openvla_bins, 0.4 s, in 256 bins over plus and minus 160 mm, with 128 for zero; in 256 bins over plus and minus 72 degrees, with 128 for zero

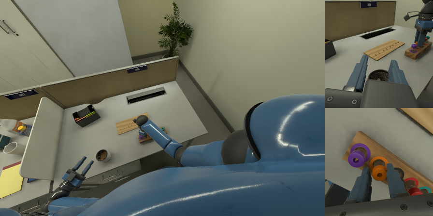R -125 207 885, 0 56 83, 41 -75 51, 31. L -456 323 686, 39 -70 61, 90 44 -7, 42. Base. Camera 923, 0 -56 -83

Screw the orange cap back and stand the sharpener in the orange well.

128 122 119 128 128 128 97 128 128 128 128 128 128 115 128 128 128
